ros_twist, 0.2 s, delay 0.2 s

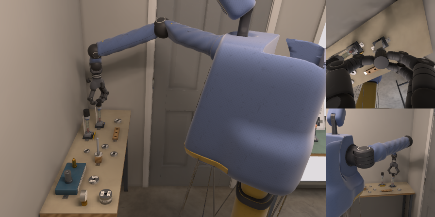R 951 -162 177, 0 -1 -100, 2 -100 1, 27, tips 0 -26 158, 15 23 160, -15 24 160. Base. Camera -164 943 913, 44 -78 -44, -86 -51 6

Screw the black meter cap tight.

twist: {linear: {x: 0.000, y: 0.000, z: 0.000}, angular: {x: 0.00, y: 0.00, z: -1.92}}
gripper: {position: 0.012}
thumb: {thumb_x: 0.000, thumb_y: 0.005, thumb_z: -0.004}
index: {index_x: 0.000, index_y: -0.005, index_z: -0.003}
middle: {middle_x: 0.000, middle_y: -0.006, middle_z: -0.002}
cmd_vel: {linear: {x: 0.000, y: 0.000}, angular: {z: 0.00}}
